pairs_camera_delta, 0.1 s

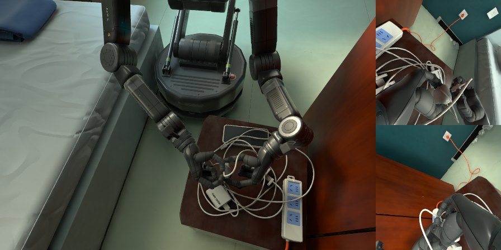R 109 138 615, 96 18 -23, -20 98 -7, 0, tips 20 37 106, 19 56 109, 6 45 63, -10 43 56, -22 42 51. L 121 141 662, -92 9 37, -14 -98 -11, 38, tips 11 -16 124, 25 -67 126, 9 -70 126, -10 -42 56, -22 -42 51. Camera 1147, -8 -49 -87

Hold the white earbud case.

R: position x=+0 y=-1 z=+1 thumb thumb_x=-1 thumb_y=+16 thumb_z=-10 index index_x=+3 index_y=-16 index_z=-12 middle middle_x=+0 middle_y=+0 middle_z=+0 ring ring_x=+0 ring_y=+0 ring_z=+0 little little_x=+1 little_y=+0 little_z=+0 | L: position x=+0 y=-1 z=+0 rotation rx=+2.3 ry=+0.4 rz=+0.5 grip=-16 thumb thumb_x=+7 thumb_y=-43 thumb_z=-14 index index_x=-4 index_y=+21 index_z=-7 middle middle_x=-3 middle_y=+22 middle_z=-9 ring ring_x=-1 ring_y=+0 ring_z=+1 little little_x=+1 little_y=+0 little_z=+0
